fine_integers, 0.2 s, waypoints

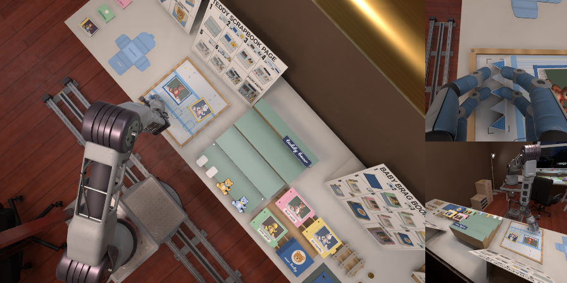R 566 385 35, 12 58 -81, 99 -2 13, 14, tips 18 -15 147, 18 15 147, -18 15 147, -18 -16 147. Base. Camera 620 -13 1192, 3 6 -100, 75 -66 -1
56594,38512,3471,-18889,-19289,-7413,1382,1842,-1489,14684,1842,1493,14677,-1842,1453,14685,-1842,-1642,14682,0,0,0

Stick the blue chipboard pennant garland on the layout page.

56779,38389,2961,-18889,-18650,-6285,1278,1842,-1413,14690,1842,1446,14681,-1842,1502,14718,-1842,-1522,14693,0,-7,0
